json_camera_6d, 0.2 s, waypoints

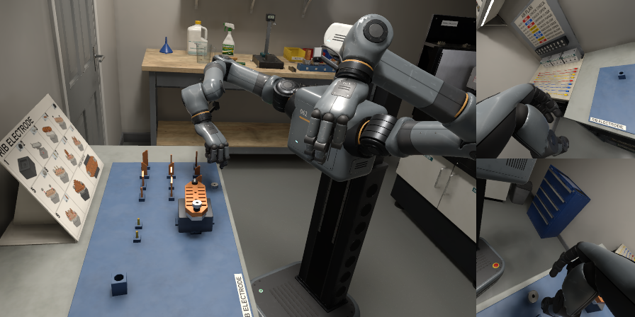R -73 15 1154, -9 89 46, 66 39 -64, 22, tips 17 17 123, 25 68 124, 6 44 74, -13 40 66. L 156 -16 669, -8 89 45, 51 -35 78, 35, tips 17 -21 124, 26 -72 125, 6 -72 124, -13 -40 67. Base. Camera 650, 9 -89 -45
{"right": {"position": [-0.073, 0.015, 1.154], "rotation": [0.745, -0.247, 0.620, 0.662, 0.392, -0.639], "gripper": 0.022, "thumb": [0.017, 0.017, 0.123], "index": [0.025, 0.068, 0.124], "middle": [0.006, 0.044, 0.074], "ring": [-0.013, 0.040, 0.066]}, "left": {"position": [0.156, -0.016, 0.669], "rotation": [-0.854, -0.295, 0.429, 0.515, -0.354, 0.781], "gripper": 0.035, "thumb": [0.017, -0.021, 0.124], "index": [0.026, -0.072, 0.125], "middle": [0.006, -0.072, 0.124], "ring": [-0.013, -0.040, 0.067]}, "base": [0.000, 0.000, 0.000]}

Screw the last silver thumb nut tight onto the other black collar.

{"right": {"position": [-0.075, 0.030, 1.162], "rotation": [0.745, -0.246, 0.620, 0.662, 0.392, -0.639], "gripper": 0.019, "thumb": [0.017, 0.022, 0.123], "index": [0.026, 0.069, 0.125], "middle": [0.006, 0.043, 0.074], "ring": [-0.013, 0.040, 0.066]}, "left": {"position": [0.155, -0.016, 0.669], "rotation": [-0.854, -0.295, 0.429, 0.515, -0.353, 0.781], "gripper": 0.035, "thumb": [0.017, -0.021, 0.123], "index": [0.026, -0.072, 0.125], "middle": [0.006, -0.072, 0.124], "ring": [-0.013, -0.040, 0.067]}, "base": [0.000, 0.000, 0.000]}
